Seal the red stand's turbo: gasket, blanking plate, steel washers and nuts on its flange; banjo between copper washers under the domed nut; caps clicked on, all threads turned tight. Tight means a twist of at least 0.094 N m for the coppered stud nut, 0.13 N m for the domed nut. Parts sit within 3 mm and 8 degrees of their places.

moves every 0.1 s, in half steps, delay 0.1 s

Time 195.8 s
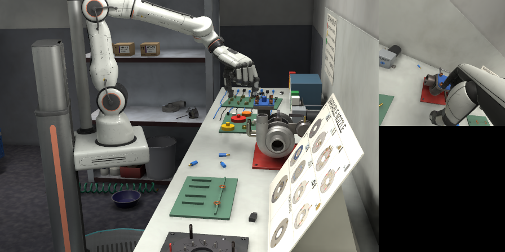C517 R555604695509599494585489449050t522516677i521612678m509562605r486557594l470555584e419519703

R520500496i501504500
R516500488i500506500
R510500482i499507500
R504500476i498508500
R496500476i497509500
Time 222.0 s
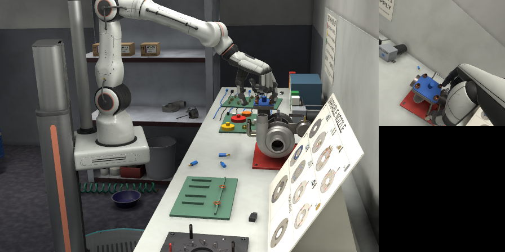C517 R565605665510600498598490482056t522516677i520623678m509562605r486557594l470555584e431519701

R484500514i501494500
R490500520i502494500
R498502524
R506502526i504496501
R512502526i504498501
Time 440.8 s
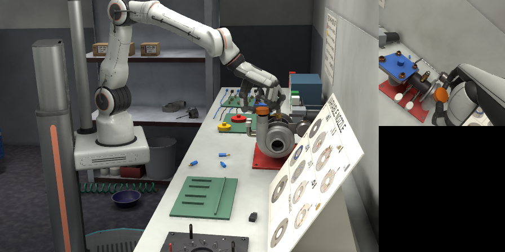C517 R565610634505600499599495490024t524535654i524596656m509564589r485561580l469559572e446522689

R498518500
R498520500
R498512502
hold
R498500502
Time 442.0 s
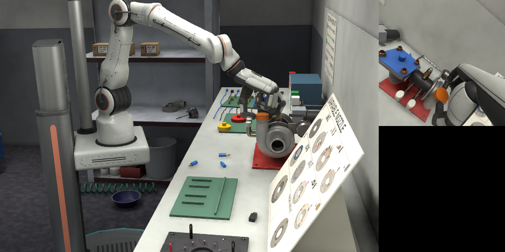C517 R565615634505600499599495490027t524533654i524598656m509564589r485561580l469559572e446523689

hold
hold
R498496500
R500492500
R500486502r501500500l499500500
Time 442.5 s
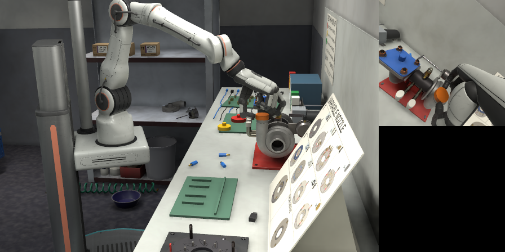C517 R565614634505600499599495490028t524532654i524599656m509564589r485561580l469559572e446522689

R500482502i500501500m500499502r501499502l500499502
R498480502m500499508l499500504
R498484502t500501500m500497511r500497508l501499505
R500488502m500498510r500498506l502497508
Rm500500507l502497505
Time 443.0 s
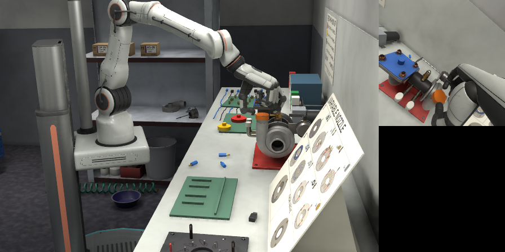C517 R565610634505600499599495490027t524533654i524600656m509561600r486558587l469557579e445522690

Rm500501505r500500503l501499503
R498498502r500500503l501500503
hold
Rt500504500i500497500r500499505l501499503
Rt500510500i500492500
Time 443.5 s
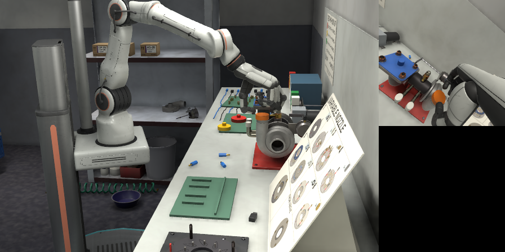C517 R565610634505600499599495490027t524533654i524600656m509562605r486558590l470556584e445522690

Rt500506500i500495500
Rt500504499i500497499m500500499r499501499l500500499
Rt500497500i500498500m500500501r499500500
Rt500500501i500495501m500500501
Rt500502501i500496501r500500501
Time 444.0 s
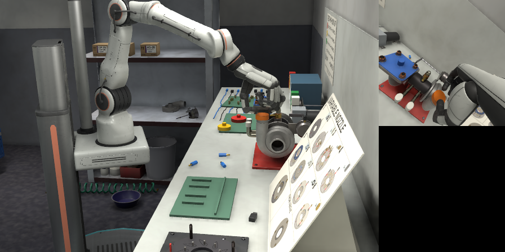C517 R565610634505600499599495490017t524539654i524592657m509562605r486557594l470555584e445522690

Rt500505500i500496500
hold
Rt500503500
Rt501502499i501495498m500500498r500500498
Rt500499500i500499500m499500500r500501500
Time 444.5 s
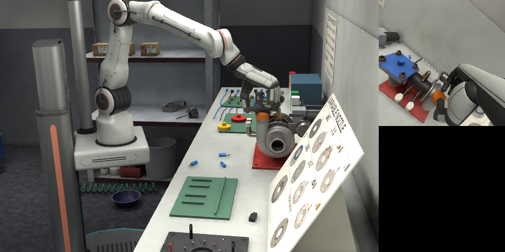C517 R565610634505600499599495490009t524545654i525588656m509562605r486557594l470555584e445522690

Rt500501499i500498499r500501500
Rt500501501i500502501m500500501r500500501l500500501
Ri500501500
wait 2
R498502500
R498506500
R498510500
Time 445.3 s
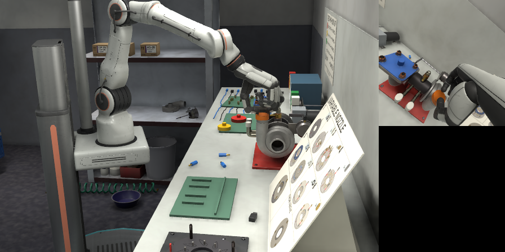C517 R565610634505600499599495490008t525546655i525588656m509562605r486557594l469555585e445522690

R500514500
R500522500t500499500
R500528502
R500530502
R500532502t500501501i500498500r500500499l501500499
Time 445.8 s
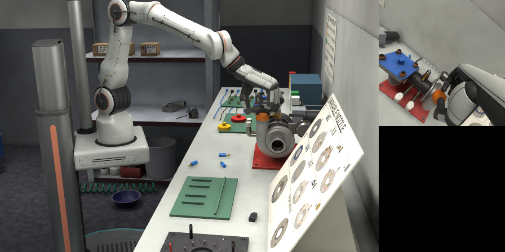C517 R565611634506600499599494490008t525545652i525588655m509562605r486557594l469555585e446522689

Rt501506500i501494499m500500496r500500496l501501497
Rt501511499i501490497l501501496
Rt501513498i501489496m500500495r500500496l501501496
Rt501508499i501494498m500500495r500500496l501501496
Rt500500503i499501502m500500496r500500496
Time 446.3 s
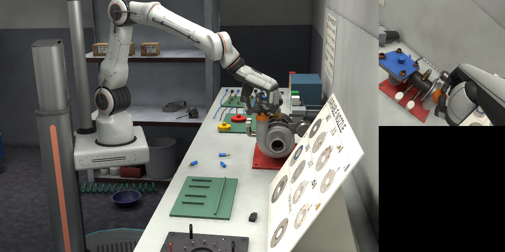C517 R565613634506600499599494490000t525554649i527579652m509562601r486557590l470556581e446522689

R498524502t500494505i499505504m500500496r500501496l500501497
R498526502t500492505i499506504m500500496r500501496l500501497
R498528502500498502500t499491505i498507504m500500496r500501496l500501497
Ri498508505m500501497r499501497
Rt499490506m500501501r499501500l500500501
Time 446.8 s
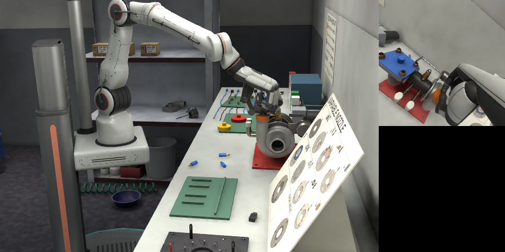C517 R565613634506600499599494491000t525557648i527578650m509562593r486558584l470558575e446522689

Ri498509505m500500503r500501503l500499503
Rr500500502
Rt499489506i498509505m500500503r500499503l501500502
Rt499488507i498510506m500498505r500500503l501500502
Rt499487507i498510506m500497506r500500503l500500502
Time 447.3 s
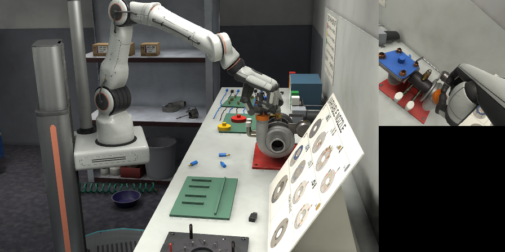C517 R565613634506600499599493491000t525557648i527579651m509562596r486558586l469557578e446522689

Rt499486507i498511506m500498505r500500503l500499502
Rt499484508i497512507m500500503r500500503l500500502
Rt499482508i497513507m500501502r500500503l500500502
Rt499480509i497514508m499501502r500500503l500500502
Rt499479509i497515508m499501502l501500502
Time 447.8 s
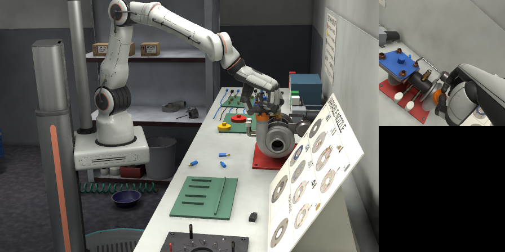C517 R565612634506600499599494491000t525553649i526584652m509560603r486558591l469557581e446522689

Rt499479509i497515508m500501502r500499502
R496530502t500480509m500502502l501499501
R496522502t500488507i498509505m500501501l501499502
R494510502t500498502i500499500m500501499r500500499l500499500
R488494504500502500500t500506499i501491497m500500495r500500496l500500497
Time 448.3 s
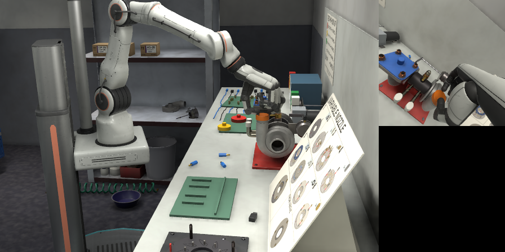C517 R565611634506600499599494491012t524545653i524593658m509562605r486557593l470556584e446523689

R480476510502506498500t501511496i503483492l501500496
R456466538504516498500t501508497i503484493m500500495r500500496l501501496
R435466569508528496500t500493503i500501500m500500503r500500503l500500503
R439486585510534494500m500499505r500500503l500499504
R453504582510536496500i498509504
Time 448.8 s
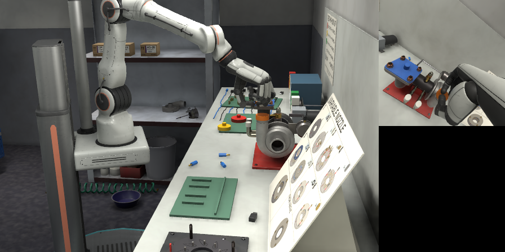C517 R557606642507600502598494479000t525552651i526581653m509562600r486557590l470556581e435520697

R467512574510532496500m500500502r500500502
R475512566508528496500m500501501l500500501
R478514558506526496500
R482514552506524496500
R484514548506522496500
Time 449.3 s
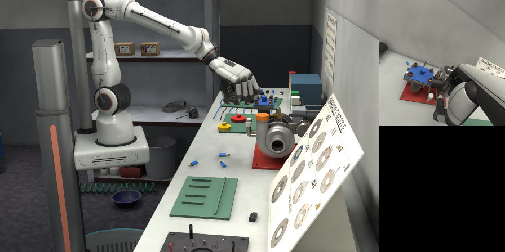C517 R548609662515599506585490449012t525543655i525590657m509562605r486557594l469555585e415520707

R486514546506522496500
R486514546506522496500
R486516546506524496500
R486516548506524496500
R486518552506524494500
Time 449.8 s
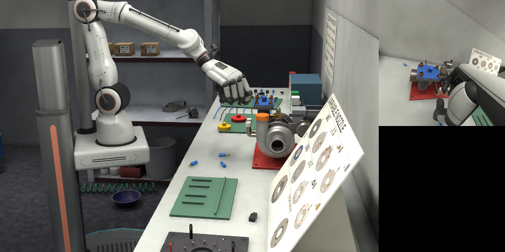C517 R545612674520598507573490433012t525543655i525590657m509562605r486557594l469555585e409520707

R484522558504528492500
R483526566504532492500
R483532576506534492500
R481538586506536490500
R479544596504538490500
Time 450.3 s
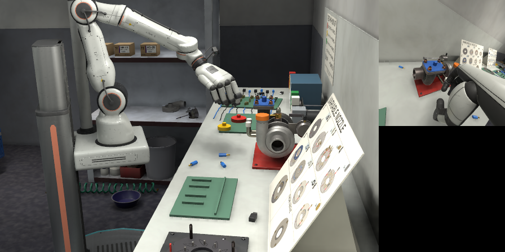C517 R541619693531595503548487413012t525543655i525590657m509562605r486557594l469555585e410520700

R481548602504536490500
R483554604504526494500
R481562608504516498500
R481568606
R483574598
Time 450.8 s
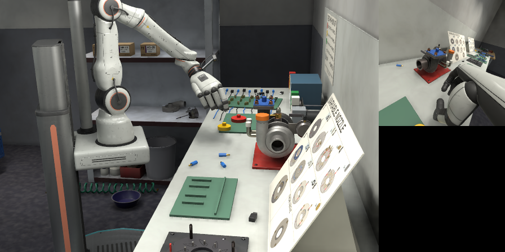C517 R537630717540592495524484404012t525543655i525590657m509562605r486557594l469555585e429519705

R489566574
R494552542
R496534516
R496518504
R498506500
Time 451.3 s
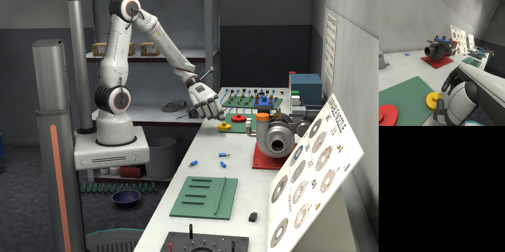C517 R535645734539592495524484404012t525543655i525590657m509562605r486557594l469555585e442522718

hold
hold
R500500498500500500500
hold
hold
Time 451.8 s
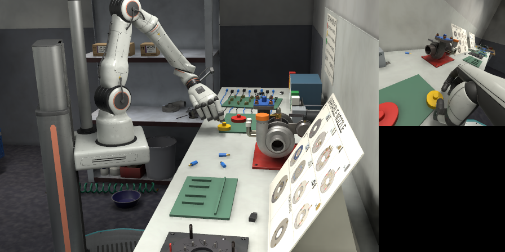C517 R534646735539592496524485404012t525543655i525590657m509562605r486557594l469555585e442522718

hold
hold
hold
hold
hold
R500500496
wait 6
R514506502
R526514504
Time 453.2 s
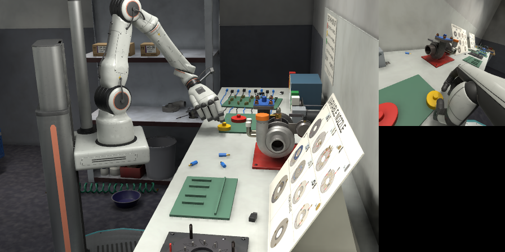C517 R535647734539592496524485404012t525543655i525590657m509562605r486557594l469555585e442522718

R524520502
R514518498
R504510498
R500504498
hold
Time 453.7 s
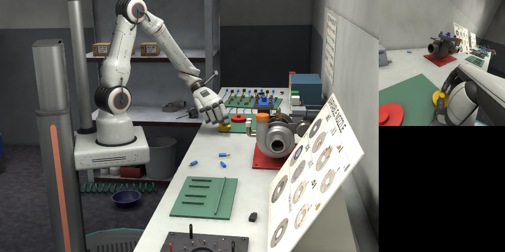C517 R539650735538592496524485404011t525544654i525590657m509562605r486557594l469555585e447523722

Rt499499501
Rt499501501i500497500
Rt499504501i500495500
Ri501495500
Ri501494500
Rt500502501i501494500
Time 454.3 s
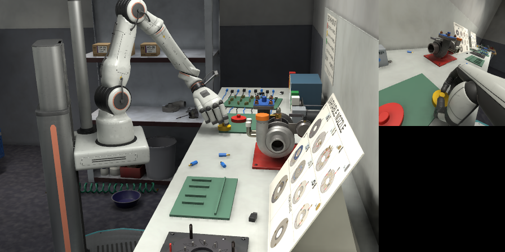C517 R539651735539592496524486404004t525548654i525586657m509562605r486557594l469555585e447524722

Rt500498500i500498499
Rt500502498i501495496m500500497r500501497l501501498
Rt500507497i501492495m500499495r500500496l501501496
Rt501509497i502490495r500500496
R500496498t501510497i502490496m500500495r500500496l501501496
R500492498m500500495r499500496l501501497
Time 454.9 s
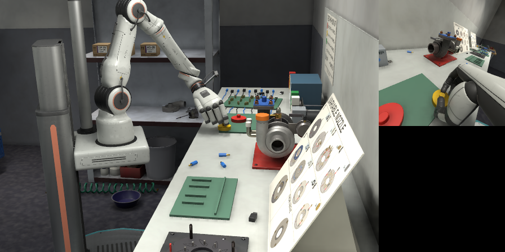C517 R539651735539592496524486404002t525548653i526583656m509561601r486557590l470556581e447524722

R500486498m500500496r499500496l501501497
R498480498t500507497i500494497m500500496r500501496l500501497
R498480498t500504498i500497499m500500496r500501496l500500497
R500484498m500500496r500501496l500501497
R500490498m500501496r500501496l500501497
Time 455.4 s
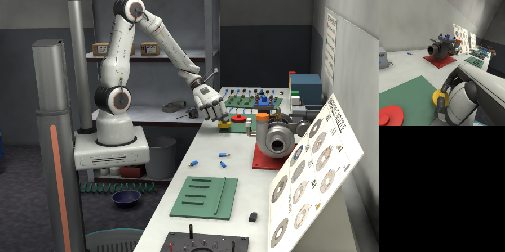C517 R539647735539592496524485404003t525548654i526582656m509561593r486558583l470558576e445523720

Rl500501497
Rm500502498r499502498l500501498
hold
R498496498
R492478484504502500500
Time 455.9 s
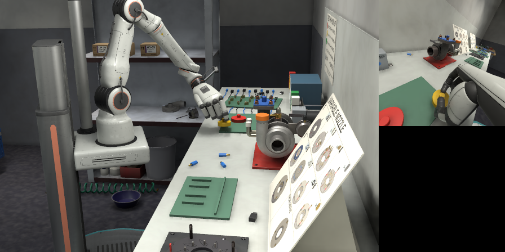C517 R539646735539592496524485404004t525548654i526583656m509563589r486560580l469560572e445522720

R486458468510504502500
R482436446516504502500m500501500r500502500
R479422430522506504500t501506498i501495498
R481418416526508504500t501505498i501496498
R487418404528510504500t501506498i501495498
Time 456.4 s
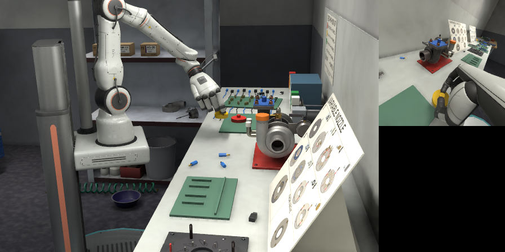C517 R535631723537593507520500402004t525548654i526582656m509564589r486561580l469560572e429519706

R491426400528510506500t501508497i501493497
R497434402528510506500t501509496
R501446406528510504500t501511496i501491496
R505454406526510504500
R507460410526510504500t502511495i502490496
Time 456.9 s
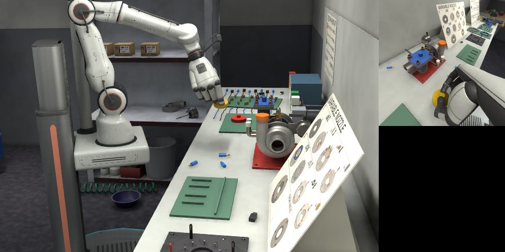C517 R534613698535588531511529405003t525549654i526582656m509564589r486561580l469560572e404521700

R509464408526510504500t501509496i501491497
R511468406526510504500t501508496i501492497r500500499
R515472404528510504500t501505498i501496499m500500499
R519476396532512506500t501506497i501495498
R523478384536512506500t501508497i501493497
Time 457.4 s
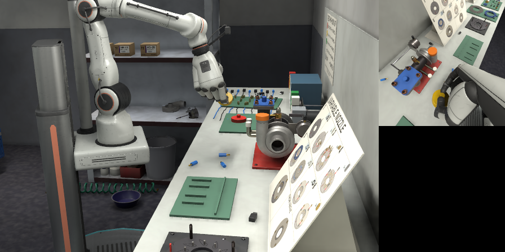C517 R537604674535578551501554416004t525548654i526583657m509564589r486561579l469560572e412520708

R529484378538512506500t501510496i501491496
R531492380536512506500t502511495m500500501
R533500386534512504500t502512495i502490495
R535508394532512504500
R537514404532510504500
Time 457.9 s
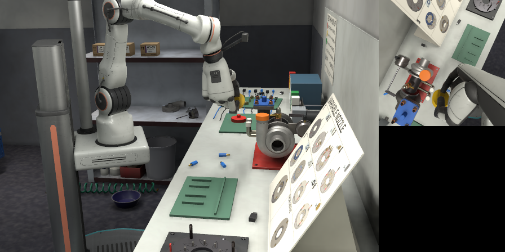C517 R545600643539558571490580441003t525549654i526582657m509564589r486561579l469560572e440521691

R539522412530510504500
R541532420526510502500
R543538428526508502500
R543544438524508502500
R548556448524508502500
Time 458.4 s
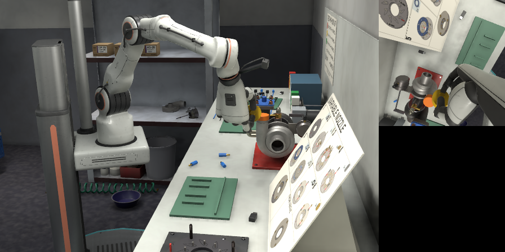C517 R557608618544537582482593467003t525549654i526582657m509564589r486561579l469560572e464542658

R550562456522510502500
R552576468522510502500
R554590482524508502500
R550590498522508502500
R538570508514506502500
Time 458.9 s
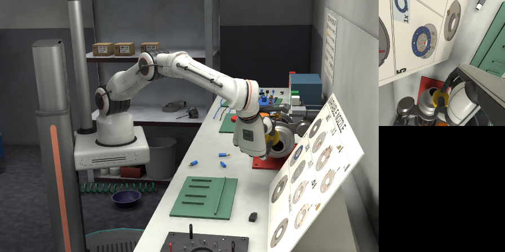C517 R571628610548520585478597489003t525549654i526582657m509564589r486561579l469560572e477570641

R522540512508504502500
R512520510
R504508506t502510495i502491496
R500500502498502500500t502507497i501495498m500500499
Rt501505497i500496499
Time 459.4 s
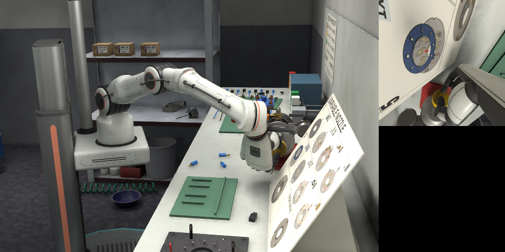C517 R574634611550518585477597493003t525549654i526582657m509564589r486561579l469560572e479576640

hold
hold
hold
hold
R498496506
hold
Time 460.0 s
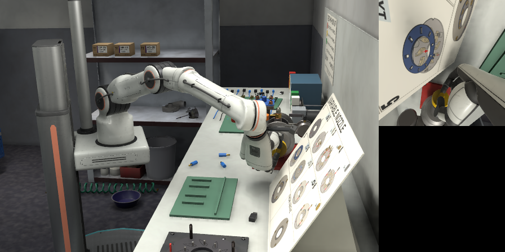C517 R574634611550518585477597493004t525548654i525583657m509564588r486561579l469560572e479575640

hold
hold
hold
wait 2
R498498510
R498498516
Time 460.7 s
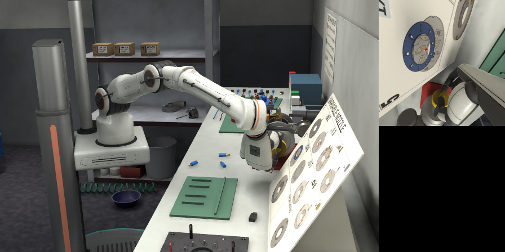C517 R574634612550518585477597493004t525548654i525583657m509564588r486561579l469560572e479574641

R498496520
R500498520
R502498522
R502498522500500500500
R500498516
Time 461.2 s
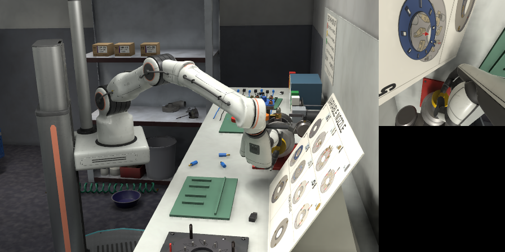C517 R575634617550518585477597493004t525548654i525583657m509564588r486561579l469560572e478568644

hold
Rt500507498i501494498m500500501
Rt500508497i501493497
Rt501511496i502491496r499500500
R500498510t501515494i503487493
R500498514t501517493i503485492
R502500520
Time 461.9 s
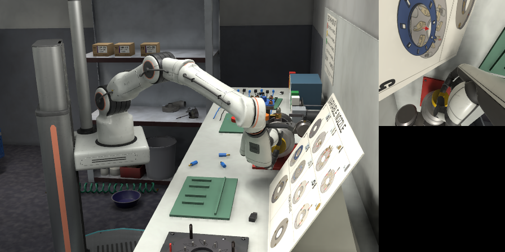C517 R575634618550518585477597493003t526549653i526582657m509564589r485561579l469560572e478567644

R502500524
R504500528t500515494i503484491
R502500528
hold
R504500526
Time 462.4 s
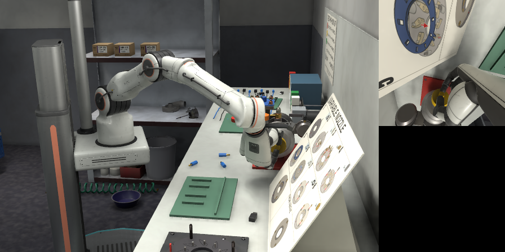C517 R575634618551517585478597494003t528549652i527583656m509564589r485561579l469560572e478566645

hold
hold
R504500528
R504498530
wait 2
R502498524
R500498516
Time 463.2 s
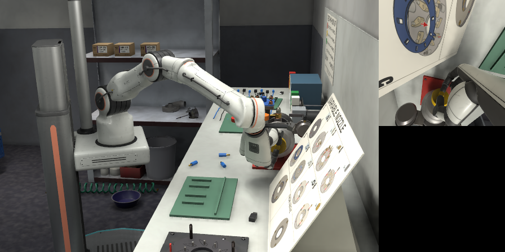C517 R575633619550516585478597494003t528549652i527583656m509564589r485561579l469560572e478566645

R500498508
R498498502
R498498500
R498498498
hold
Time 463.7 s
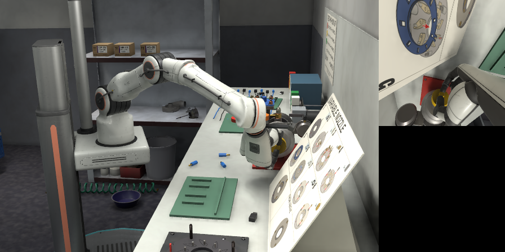C517 R575634618550517585477597494003t527549653i527583656m509564589r485561579l469560572e478568644

hold
Rt500512496i501487494
Rt500504498i500495498
Rt500499500i501500500
Ri501501499
Rt500498499i500502499
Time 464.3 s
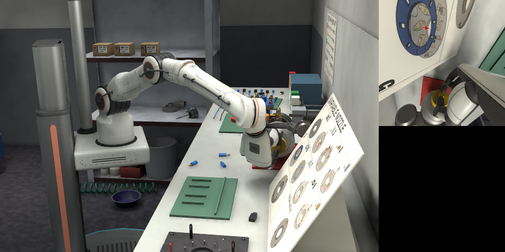C517 R575634618550517585477597494005t527548654i527584657m509564589r485561579l469560572e478568644

Rt500497499i500502499
Rt500495500i499505500m500499502r500499502l500499502
Rt499497501i499505500m500499508
Rt498499501i498503500m500497511r500497508l501497507
Rt498500501m500498510r500498505l502496506
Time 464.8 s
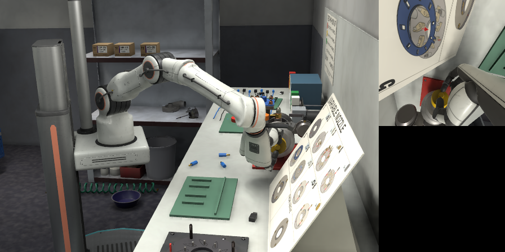C517 R575634617550518585477597493012t526543653i526589657m509563592r485560581l468559574e478568644

R496498500m499500507r501496506l501498507
R490496490m499501504r501498505l501500505
R480492478m500501503
R452490476m500500502r500500503l501500503
R424490487r499501502
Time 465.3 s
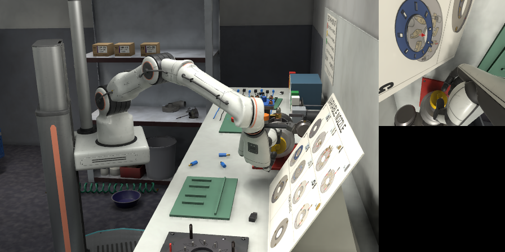C517 R572633614550518585477597493012t525543654i525590657m509562605r486556591l470556583e476567643

R414490513r499501502
R418494541
R423496563
R431498585
R441500606498496500500
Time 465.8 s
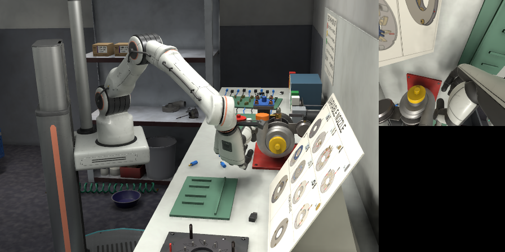C517 R552632621551517584478597494011t524543654i525590657m509562605r486557593l470556585e465549649

R455502620490488498500
R467502624480480496500
R477502628468472492500
R483500628460464488500
R491498628456462486500
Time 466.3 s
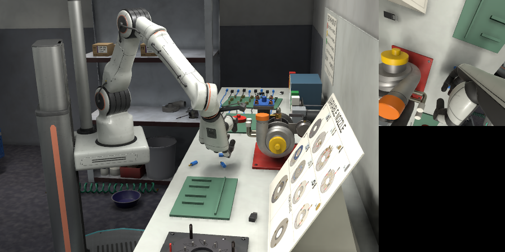C517 R541633652542527587484596478011t524543654i525590657m509562605r486557593l470556585e455530672

R495500624454460486500
R499500622454460486500
R501500616454462484500
R505500614454462484500
R507500614454460484500
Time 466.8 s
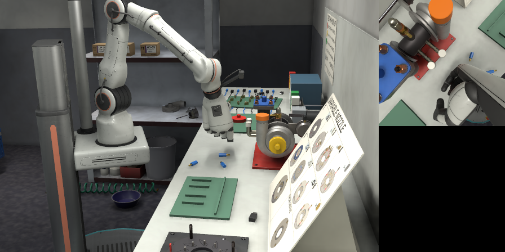C517 R539635685516559579513578439011t524543654i525590657m509562605r486557593l470556585e440520696

R509502608456462484500
R509504606458464484500
R511504606460464486500
R513504606460464486500
R515508608460464484500
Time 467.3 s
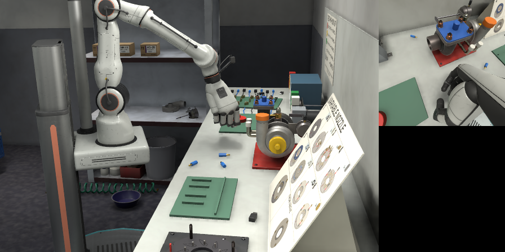C517 R541638712502586551547544423011t524543654i525590657m509562605r486557593l470556585e429519703

R515510608462464484500
R521510616462464484500
R527512624460462484500
R533516626460464484500
R537518618466468486500
